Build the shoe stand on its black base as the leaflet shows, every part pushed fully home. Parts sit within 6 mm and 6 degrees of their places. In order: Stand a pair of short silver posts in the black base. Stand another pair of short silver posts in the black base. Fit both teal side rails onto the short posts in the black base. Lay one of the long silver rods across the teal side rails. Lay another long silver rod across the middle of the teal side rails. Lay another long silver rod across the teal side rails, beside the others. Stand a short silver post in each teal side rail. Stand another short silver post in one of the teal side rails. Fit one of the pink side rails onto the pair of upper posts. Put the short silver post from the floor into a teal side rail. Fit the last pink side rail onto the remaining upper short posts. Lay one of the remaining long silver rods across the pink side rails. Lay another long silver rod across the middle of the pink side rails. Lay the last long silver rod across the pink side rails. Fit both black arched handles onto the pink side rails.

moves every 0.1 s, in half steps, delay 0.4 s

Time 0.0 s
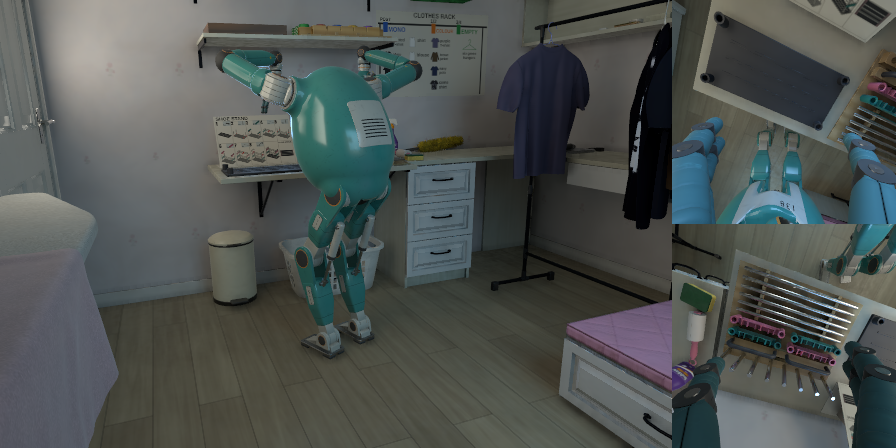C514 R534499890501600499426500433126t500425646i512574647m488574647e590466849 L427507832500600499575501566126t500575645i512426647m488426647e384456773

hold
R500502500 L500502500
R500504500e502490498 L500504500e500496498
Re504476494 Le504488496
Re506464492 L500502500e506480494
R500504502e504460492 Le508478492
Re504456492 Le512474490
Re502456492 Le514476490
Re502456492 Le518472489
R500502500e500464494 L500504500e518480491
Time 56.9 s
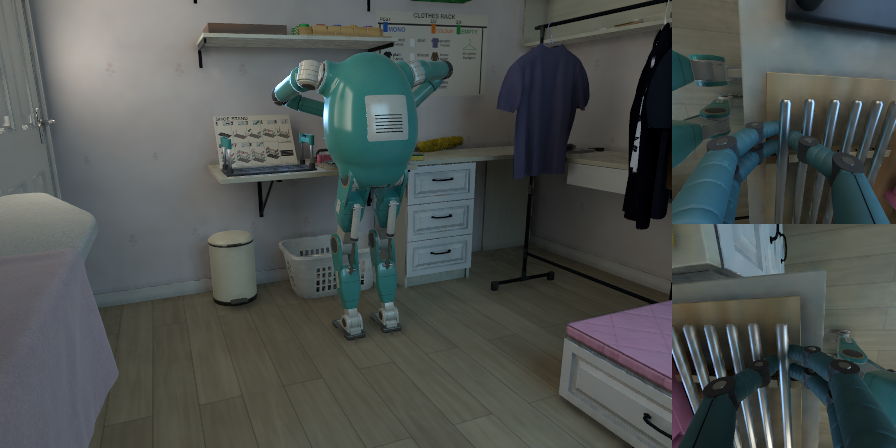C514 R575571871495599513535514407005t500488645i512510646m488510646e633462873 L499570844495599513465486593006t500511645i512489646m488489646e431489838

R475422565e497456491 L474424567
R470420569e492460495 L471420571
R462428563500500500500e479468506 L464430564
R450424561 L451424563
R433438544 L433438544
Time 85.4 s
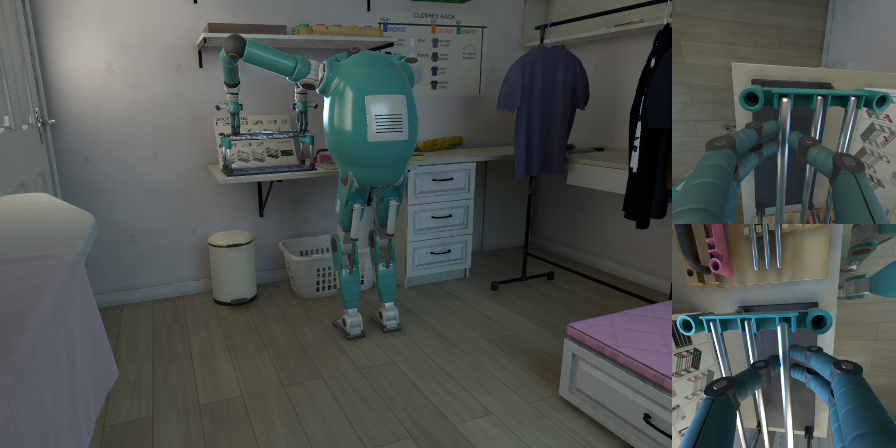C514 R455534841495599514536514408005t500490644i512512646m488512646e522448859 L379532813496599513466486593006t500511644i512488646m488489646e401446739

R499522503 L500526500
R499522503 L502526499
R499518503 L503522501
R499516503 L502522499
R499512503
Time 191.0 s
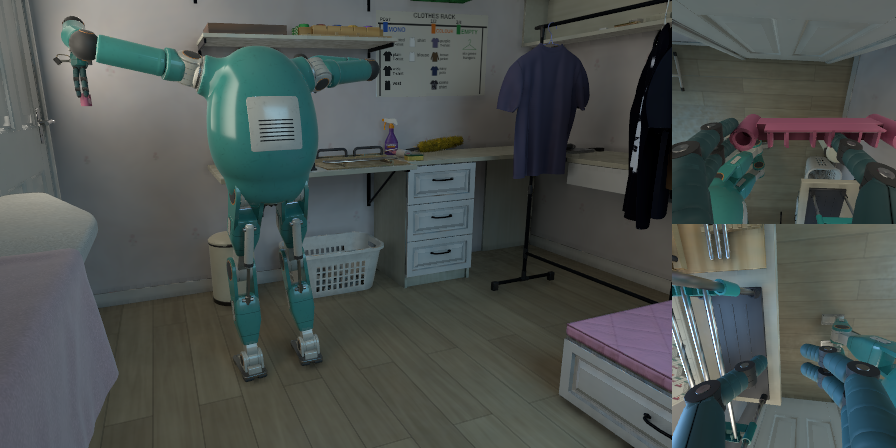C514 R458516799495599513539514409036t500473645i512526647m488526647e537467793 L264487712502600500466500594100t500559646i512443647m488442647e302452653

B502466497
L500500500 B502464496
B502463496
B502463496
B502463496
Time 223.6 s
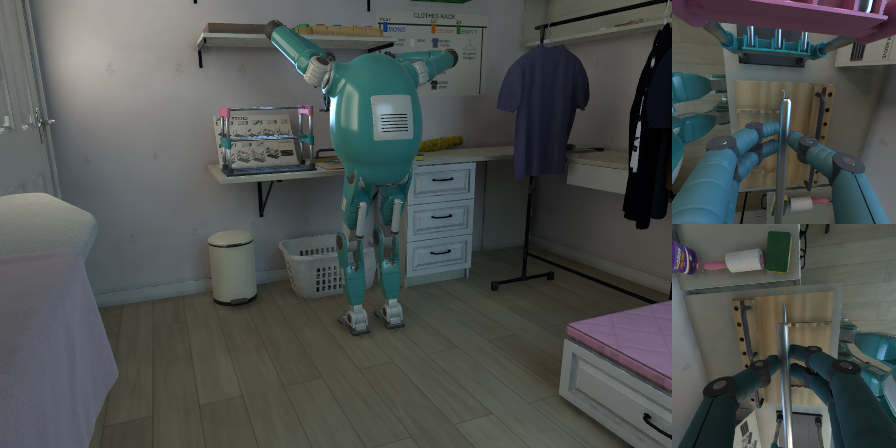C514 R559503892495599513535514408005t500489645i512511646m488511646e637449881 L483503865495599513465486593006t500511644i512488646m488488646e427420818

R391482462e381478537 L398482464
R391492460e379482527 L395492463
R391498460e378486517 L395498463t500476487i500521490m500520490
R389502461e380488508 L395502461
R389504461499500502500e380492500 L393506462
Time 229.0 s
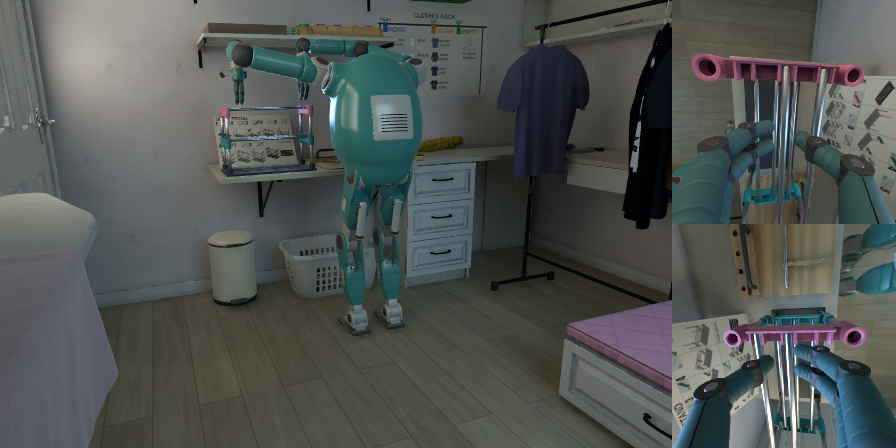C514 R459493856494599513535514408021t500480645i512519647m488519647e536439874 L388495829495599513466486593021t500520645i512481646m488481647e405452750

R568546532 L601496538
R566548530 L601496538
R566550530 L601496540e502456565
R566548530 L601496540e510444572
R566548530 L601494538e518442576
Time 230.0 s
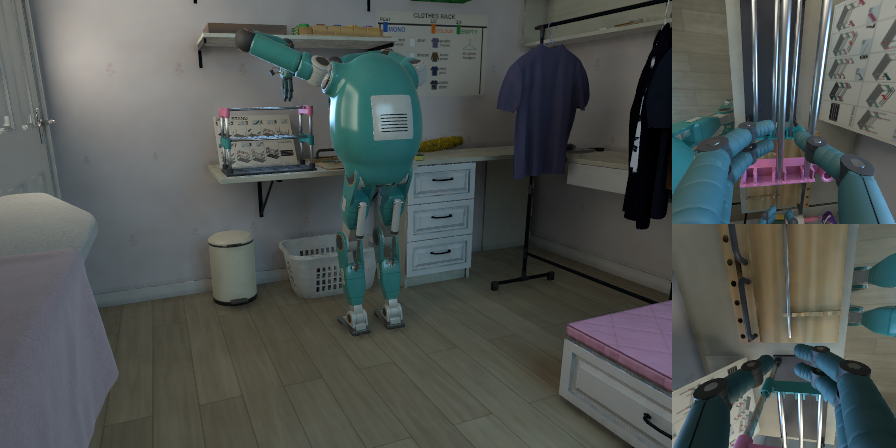C514 R497516873494599513535514408021t500480645i512519647m488519647e570449896 L443493849494599512466486593021t500520645i512481646m488481647e407431782

R566548530 L595528539501500498500e554470589
R566550530 L589542539e559482592
R566550530 L578558538
R566546530502500499500 L565572535
R567550528 L547588529
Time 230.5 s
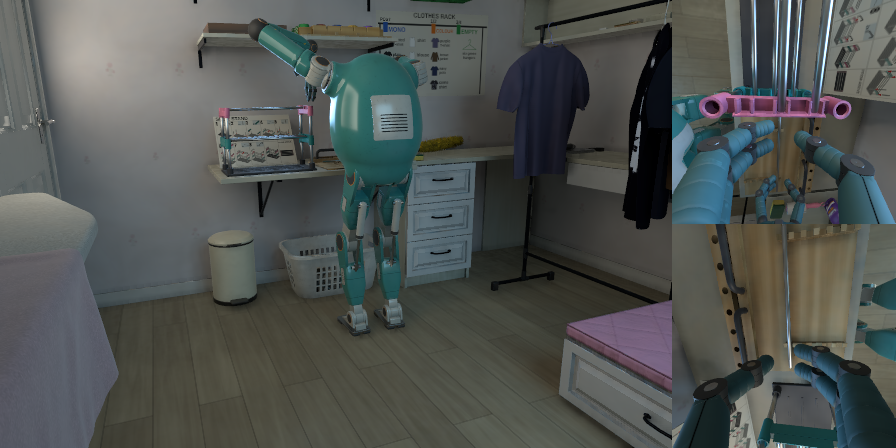C514 R515529881495599513536514408021t500480645i512519647m488519647e589456900 L470495860494599512465486593021t500520645i512481646m488481647e420420807

R566550530 L531598523
R566548530e562516486 L515602517e526542559
R568548530e560512483 L504604514e520548553
R568548530 L499606513e515556550
R568550530501500498500 L497606511e512564546
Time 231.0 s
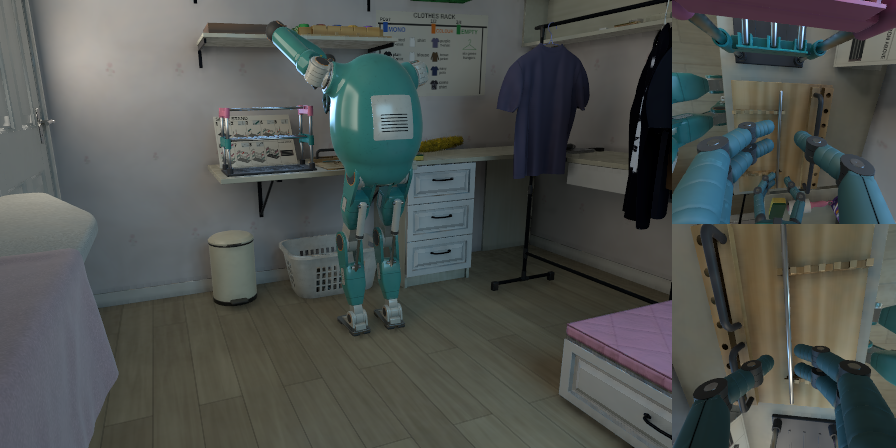C514 R533542889494599513535514408021t500480645i512519647m488519647e608463899 L487514870494599512465486593021t500520645i512481646m488481647e433425831

R566548530 L494606510500500500500e511568543
R563546529 L494604510e512570538
R555540523 L494594510e510566532
R544530518 L496578507e508556525
R528520513 L497554503
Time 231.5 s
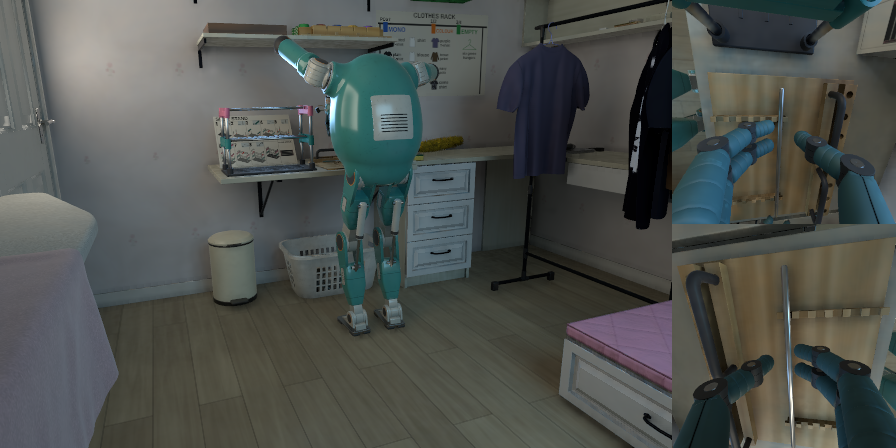C514 R551555897495599513536514408021t500480645i512519647m488519647e623467894 L488543873495599513465486593021t500520645i512481646m488481647e438441844

R517512508 L499530502
R507506502 L501512502
L500504500
hold
R500500500
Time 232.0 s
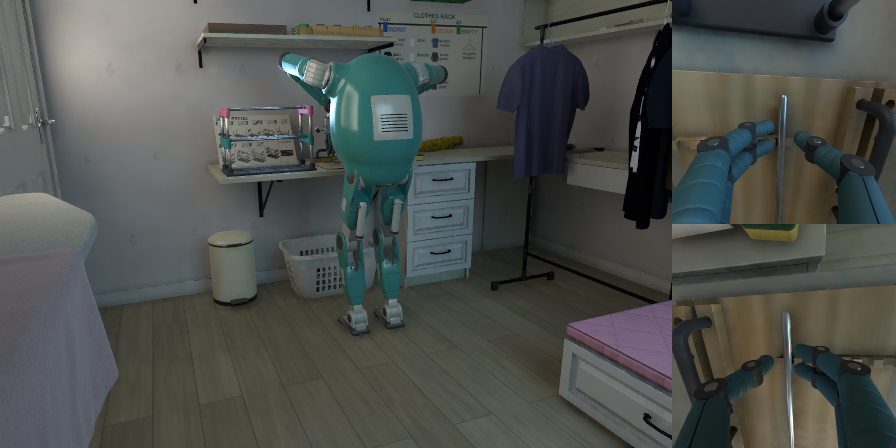C514 R562564903495599513535514408021t500480645i512519647m488519647e631469890 L487564875495599513465486593021t500520645i512481646m488481647e440454850

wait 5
Le511488503
Le531470508
L502500499e544460511
Le550460510
Le545466507
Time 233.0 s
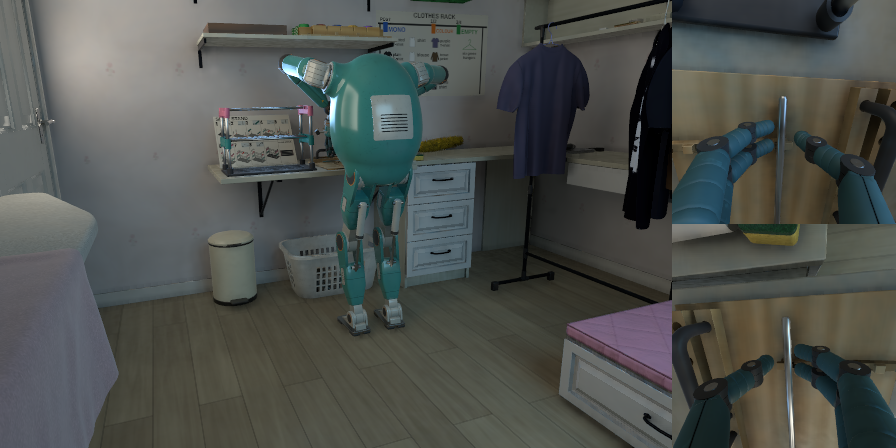C514 R563564903495599513535514407021t500480645i512519647m488519647e631469890 L487565875495599513465486593021t500520645i512481646m488481647e441454851

hold
hold
hold
hold
R502520499t500501500i500498500m500498500 L502514501t500499500i500501500m500502500e490520503
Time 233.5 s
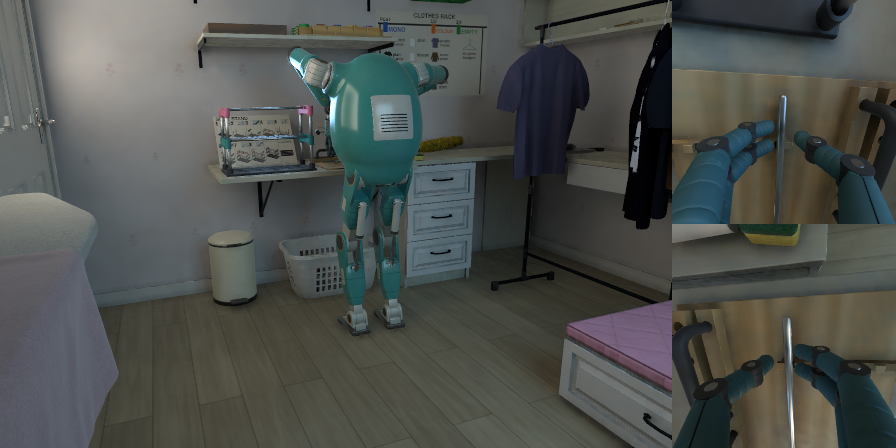C514 R563564903495599513535514408021t500480645i512519647m488519647e631469890 L487565875494599513465486593021t500520645i512481646m488481647e452445853

R504538499t500502499i500497499m500497499 L502528501t500498499i500502499m500503499e481540507
R504542499t500508497i500493498m500493498 L500536500t500491497i500507498m500507498
R500532500t500502499i500498499m500498499 L501530502t500498500i500502500m500502500
R501520502t500506498i500495498m500495498 L501520502502502499500t500493498i500505499m500506498
R500516500t500499501i500500501m500500501 L499516498t500501501i500499501m500500501
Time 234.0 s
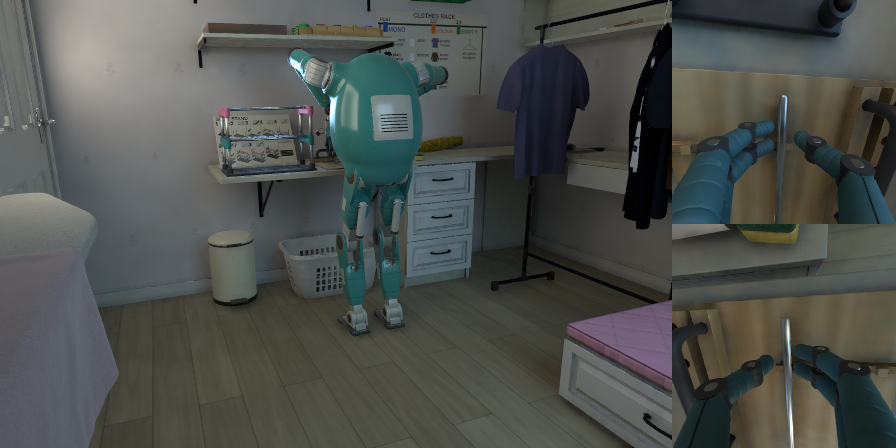C514 R563569903495599513535514407020t500481645i512518647m488518647e630471890 L487568875495599513465486593020t500519645i512482646m488483647e450449853

Rt500504499i500496499m500496499 Lt500502502m500498501
Rt500504499i500496499m500496499 Lt500504502i500498501
Rt500504499i500497499m500497499 L502502499
Rt500502500
Rt500503499 Lt500496500i500503500m500504500
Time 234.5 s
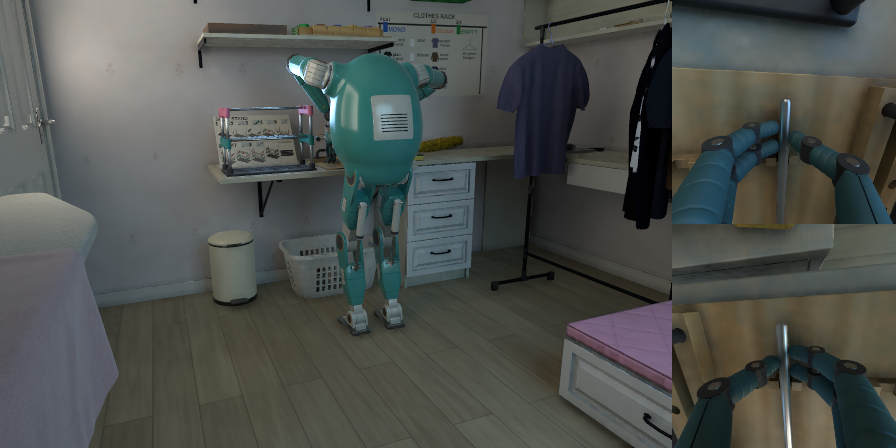C514 R563574903495599513535514407011t500486644i512513646m488513646e629475891 L487573876495599513466486593012t500515644i512486646m488486646e449455855

Rt500511495i500491497m500491497 Lt500495500i500504500m500505500
Rt500520490i500484494m500484494 Lt500495500i500504500m500505500
Rt500522488i500483492m500483492 Lt500499500i500505500m500505500
Ri500483492m500482492 Lt500494498i500503499m500504498
Rt500522488i500482492 Lt500484492i500511495m500512494
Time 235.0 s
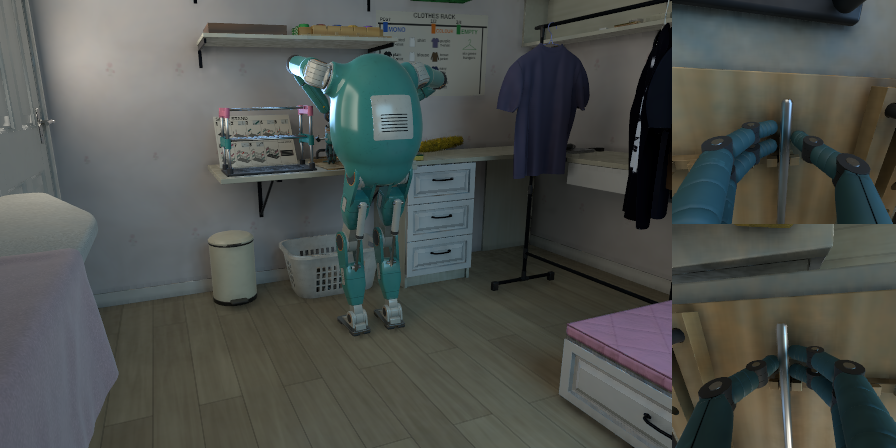C514 R563574903495599513535514407008t500487644i512512645m488512645e629475891 L487574876495599513466486593011t500514646i512486646m488487647e449455855

Lt500475486i500517491m500518490
Lt500474485i500519491m500521490
Li500519491
hold
hold
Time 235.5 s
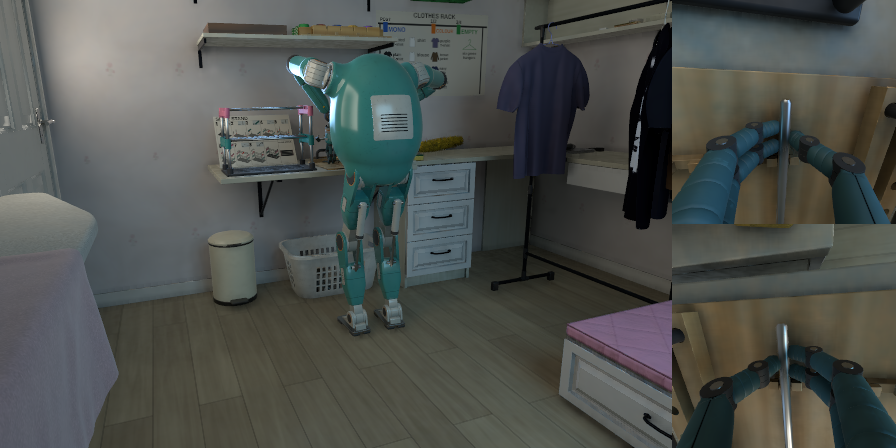C514 R563574903495599513535514407006t500488643i512511645m488511645e629475891 L487574876495599513466486593006t500512645i512489646m488489646e449455855

R500486500 L500484500
R500466500 L500464500
R501436498 L499436498e495442481
R502414493500502500500 L501414496e495426472
R504398491 L502398493e490416463
R503394487 L503394489e487420456
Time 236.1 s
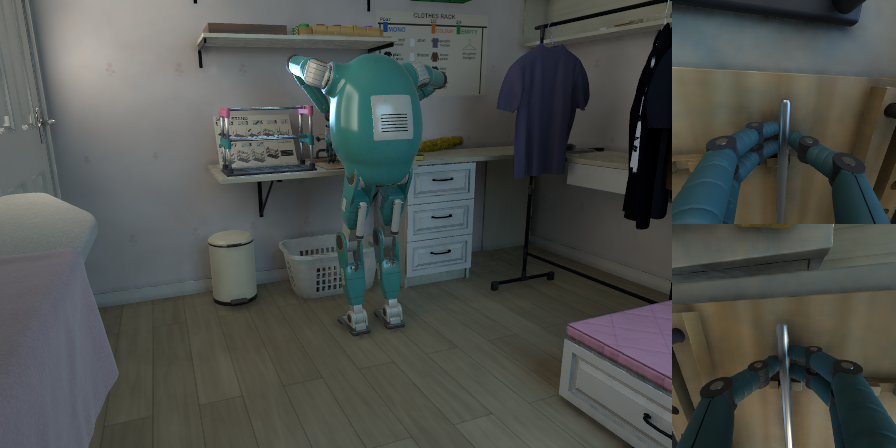C514 R563572903495599513535514407006t500488643i512511645m488511645e630473891 L487571876495599513466486593005t500511645i512489646m488489646e449452854

R503390487 L503390489e485422450
R503390487 L504390491e482426445
R503392487498500501500 L505394488
R501388487 L503388489
R494392483 L496390485
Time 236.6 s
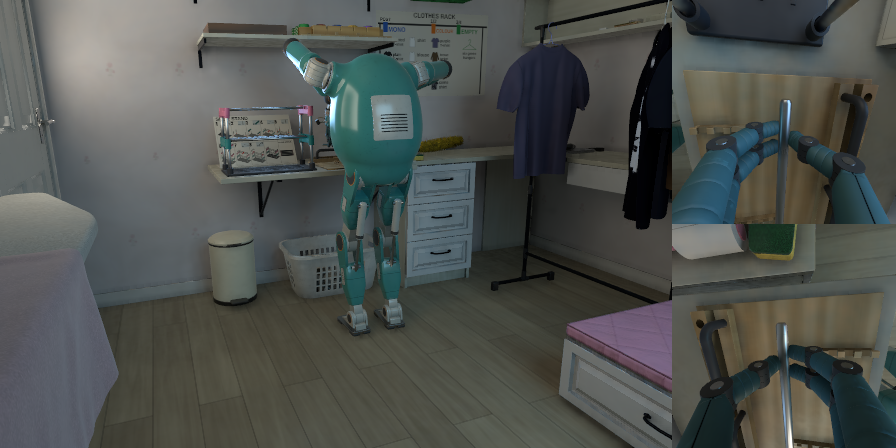C514 R564547901495599513535514407006t500489643i512511645m488511645e637458885 L488546874495599514466486593005t500511644i512489646m488489646e446430843

R484394479e498458486 L487394481
R468398473e483456498 L471400476
R452406467499500502500e465458509 L455406470
R434420461 L437420463
R421432457 L425432457
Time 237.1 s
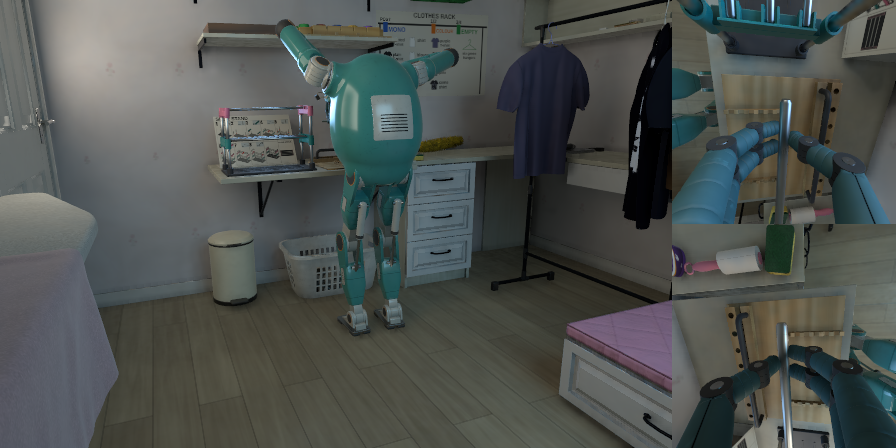C514 R564517897495599513535514407006t500489643i512511645m488511645e640446878 L488516870495599513466486593005t500511644i512489646m488489646e438416826

R409452453 L414452454e438518403
R403466453500498500500 L406468454e437532401
R399480452 L401482453e430558405
R396490450 L399490454e435572409
R394498451499500502500 L397498452e449572408
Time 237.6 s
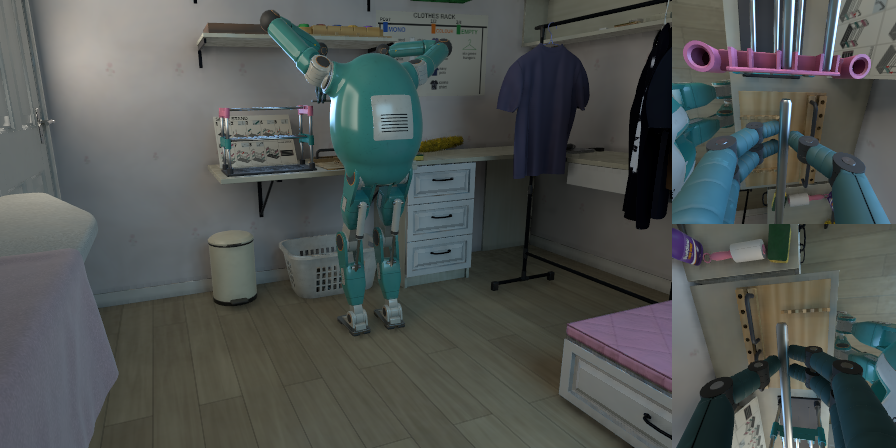C514 R549495887495599513535514407005t500489643i512511645m488511645e625435884 L473494860496599513466486593005t500511644i512489646m488489646e422414800

R395500453 L399502452
R395502453 L399504452
R395504453 L397506452
R393502453e385490480 L397504452
R393502453e389492471 L397504452
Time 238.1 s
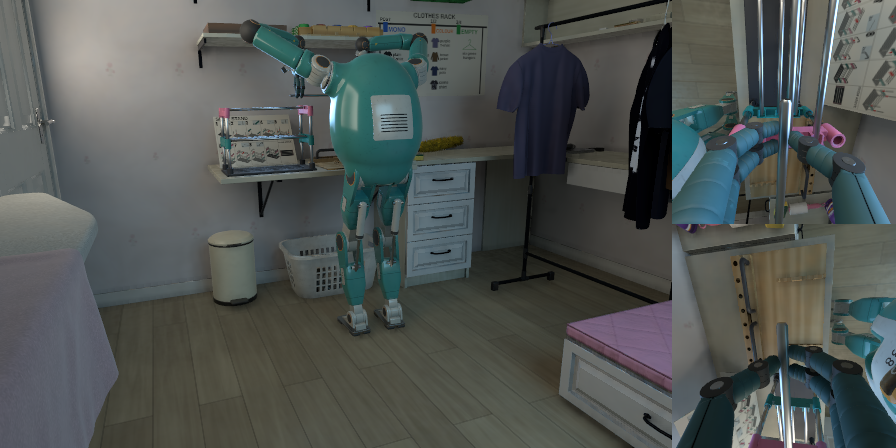C514 R523491874496599514535514408005t500489643i512511645m488511645e594428889 L446490846496599513466486593005t500511644i512489646m488489646e407432774

R395502453e394500467 L399504452
R395502455499498502500e399502460 L399504452
R395504455t500521489 L399506452499498504500
R395502453 L396504450
R395502453 L396504450
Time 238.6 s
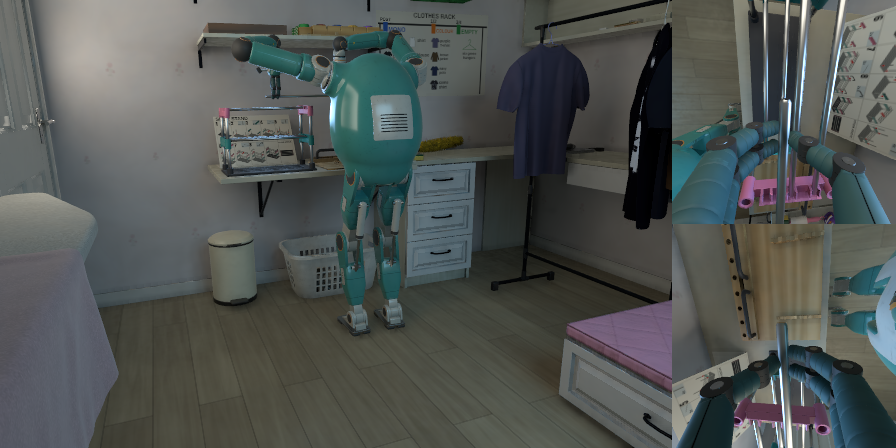C514 R495492861496599514535514408005t500489643i512511645m488511645e563426883 L419491833497599513467486593005t500511644i512489646m488489646e405451753

R398506456 L401508451
R409514461 L412516457e506518484
R426522470 L427524465e504518491
R454526483 L455526479
R480524495 L481524490
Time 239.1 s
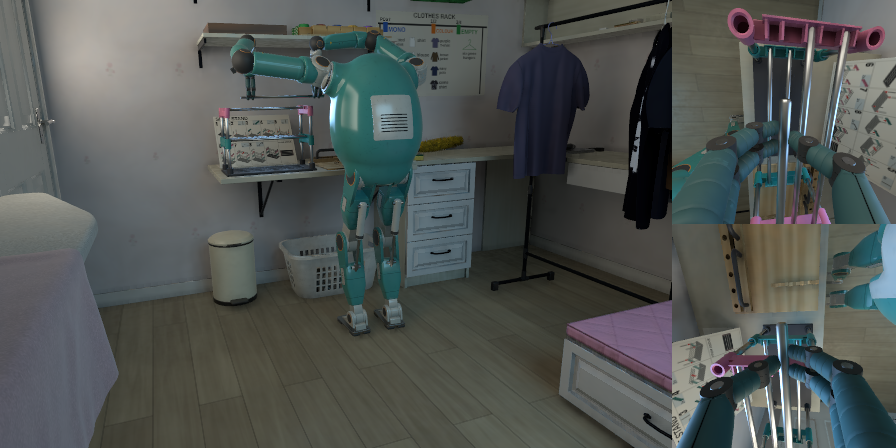C514 R468492848496599513536513408005t500489643i512511645m488511645e537429868 L392492820496599514466486593005t500511644i512489646m488489646e407460743

R494510502 L496512499499500502500t500476487i500520490m500521490
R499504502
hold
hold
hold
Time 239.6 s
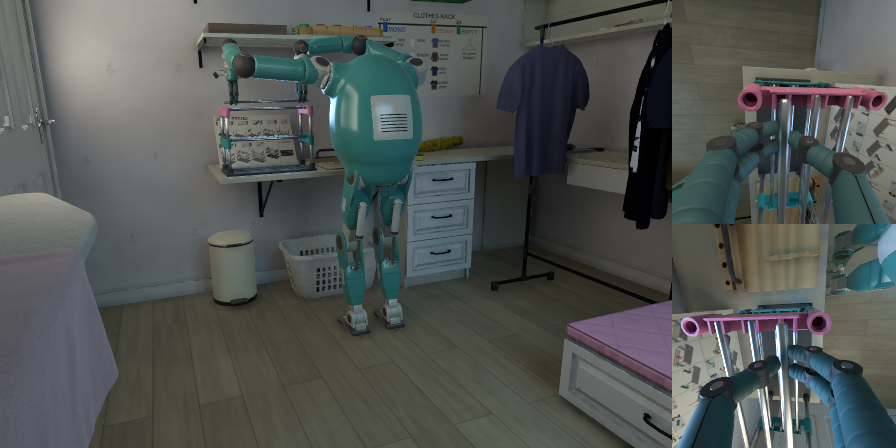C514 R455498842495599513536514408005t500489643i512511645m488511645e528434861 L379497814496599514466485593005t500511644i512489646m488489646e408464741

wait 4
R500506500 L500512500
R501514498 L501520502
R500520500 L501524502
R498522501 L498524501
R498522501 L498524501
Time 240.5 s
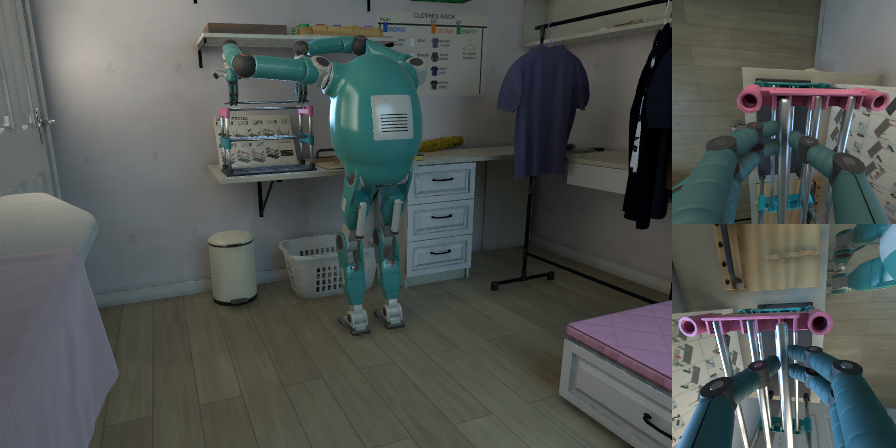C514 R455498842495599513536514408005t500489643i512511645m488511645e528434861 L379497814495599514467486593005t500511645i512489646m488489646e409464740

R496522501 L498524499
R496520501 L498520499
R494520502 L495518497
L496514499
hold
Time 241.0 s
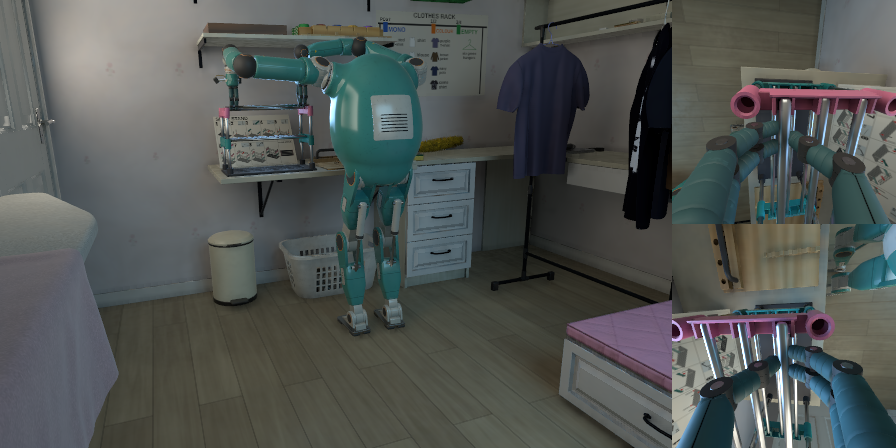C514 R455503841495599513536514408005t500489643i512511645m488511645e527437862 L379503814495599514467486593005t500511645i512489646m488489646e409464739

hold
R496506501
R496508501
hold
R497508503
hold
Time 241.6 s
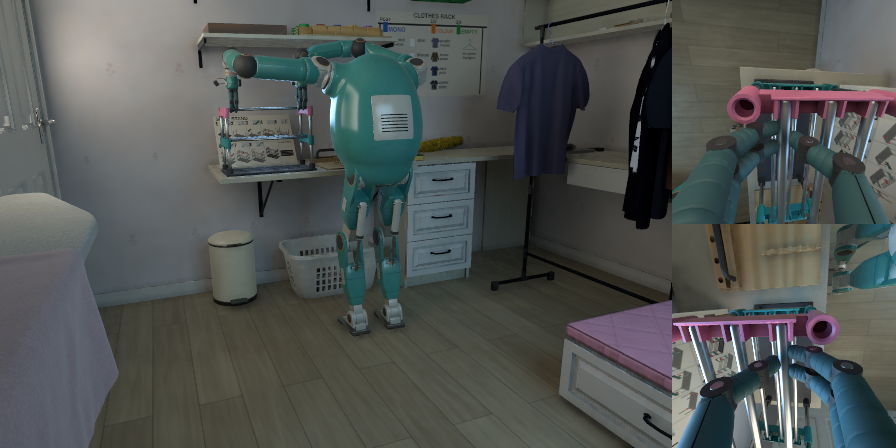C514 R455506841495599513536514408006t500489643i512511645m488511645e527438862 L379505814495599514467485593005t500511645i512489646m488490646e409464739

hold
R497506503t500511495i500490496m500490496 L498506501t500488495i500510496m500511496
R499502502t500501500i500499500m500499500 L498502501t500499500i500501500m500501500
R499498502t500499500i500501500m500501500 L498500501t500501500i500499500m500499500
R499496502t500498500i500503500m500503500 L498498501t500502500i500497500m500497500
R499490502t500497500i500504500m500504500 L500488500t500503499i500497499m500497499e496504507
R501480504t500491500i500510500m500510500 L502474501t500508500i500492500m500491500
R503464505t500490501i500510500m500510500 L515460509t500511500i500489500m500488500
R508452506t500492501 L532454519
R516452512501500502500t500495502i500504501m500504501 L558460532500500500500m500494500
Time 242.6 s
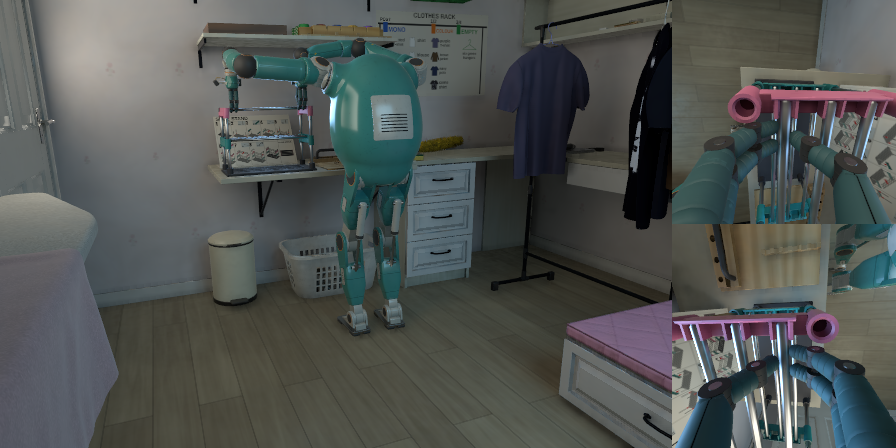C514 R454505841495599513536514408011t500486644i512514646m488514646e527437862 L379504814495599513467486593012t500515645i512486646m488486646e409465739

R525462525t500497501i500502501m500502501 L579472543502500499500m500498500
R536478536502500499500 L592486551e490482523
R545494546502500499500 L594494552502500499500e488478532
R551510553 L596498552502500499500e489470536
R555522554502500499500 L596500552502500499500
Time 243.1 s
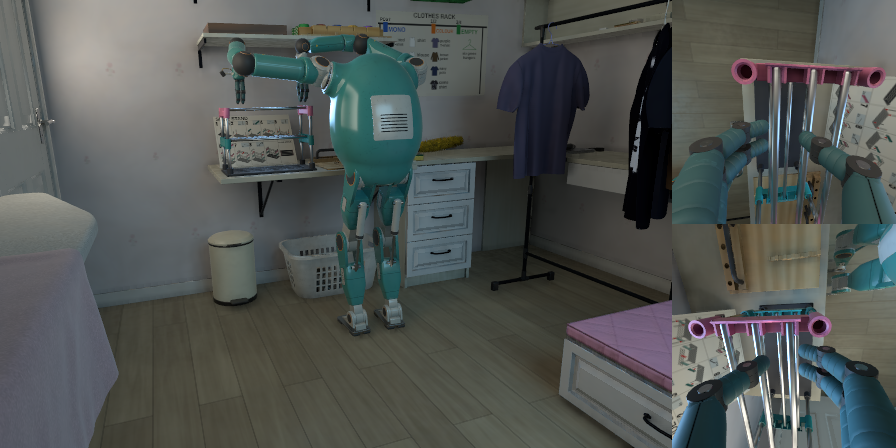C514 R458494844494599513536515408032t500475645i512524647m488524647e531431864 L391494820495599514466485593033t500525645i512475646m488475646e407460743

R555530554 L596500552502500499500
R553532552502500501500 L594498552504500499500
R551538553502500501500 L594502552
R550542551 L596502552
R552542550502500499500 L596500552502500499500e510432580
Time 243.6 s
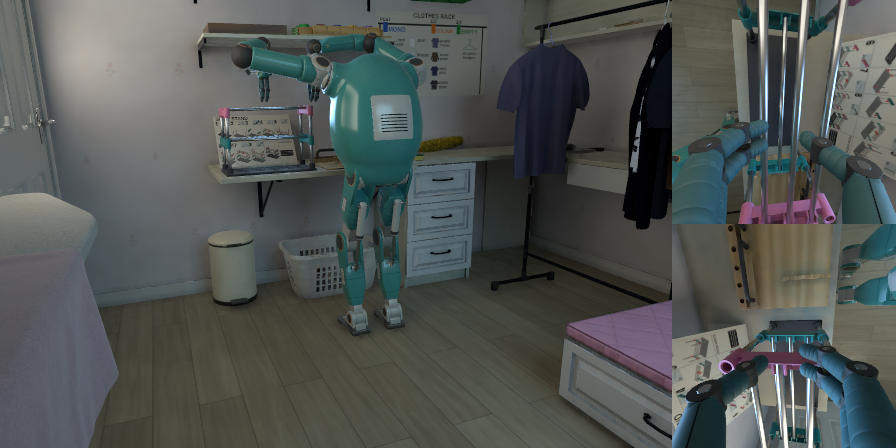C514 R471496858494599515536516408033t500474645i512525647m488525647e545430876 L417493834493599515466483593034t500526645i512475646m488475647e404451754

R552542550 L596502552504500499500e522428583
R550542551504500501500 L596500552
R550544549 L595502550502500499500
R550542551 L596500552
R550542551502502499500 L594502552502500499500e554448596
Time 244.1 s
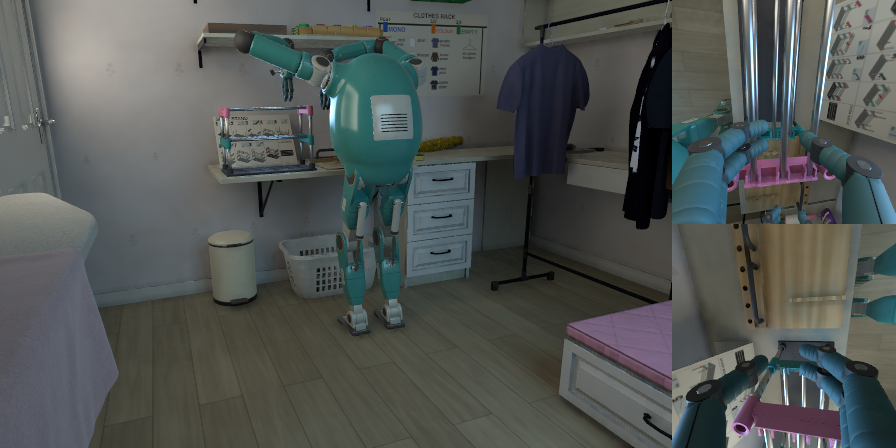C514 R485507872493598517536518408033t500474645i512525647m488525647e559434887 L442493848493598517466481592034t500526645i512475646m488475647e406433775

R550542551 L594506552504500499500e563454593
R550542549502500501500 L593508555e567464592
R552542550 L589516557e569476592
R552544550502500499500 L584526561502500499500
R552544550504500499500 L576540563
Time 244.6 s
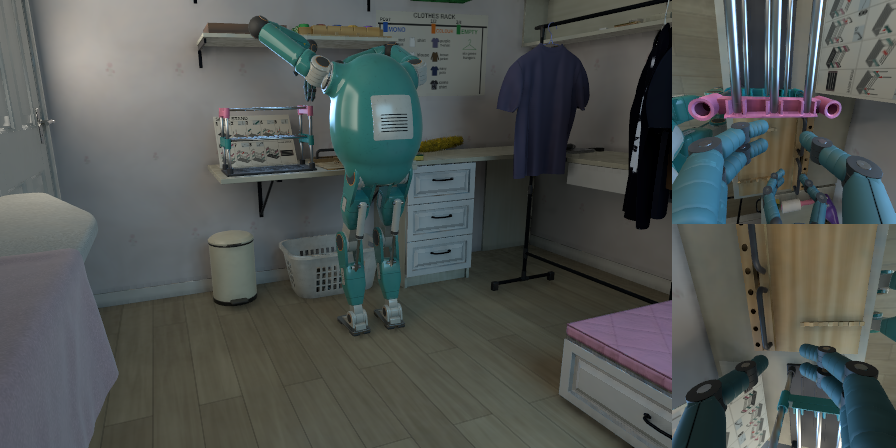C514 R499519886492598519535520409033t500474645i512525647m488525647e573440894 L468494862492598519466480592034t500526645i512475646m488475647e420418802

R548540551 L565548566504500499500
R550542551502500501500e547516504 L550564566504500499500
R550542551502500501500e547518504 L533576564
R552540549 L514584561502500501500
R552544549502500499500 L500592556504500501500
